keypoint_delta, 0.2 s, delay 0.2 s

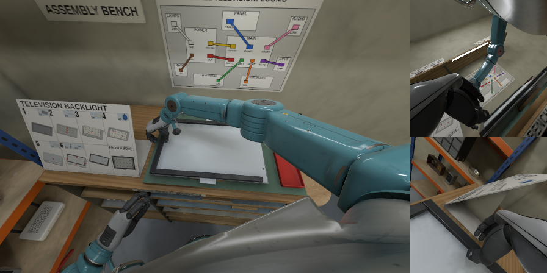R -196 542 405, 0 100 0, -100 0 5, 30, tips 15 24 124, 21 70 125, 4 69 125. L -182 508 135, 43 50 75, -25 87 -44, 20, tips 15 -29 124, 21 -64 125, 4 -64 125. Base. Head -20 52. Camera 620, 0 79 62, 100 0 0

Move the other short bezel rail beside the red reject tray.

R501511500494501500503500500t500499500i500501500m500500500 L500500500499504498501496502t500500500i500500500m500500501 B500500500 E501500
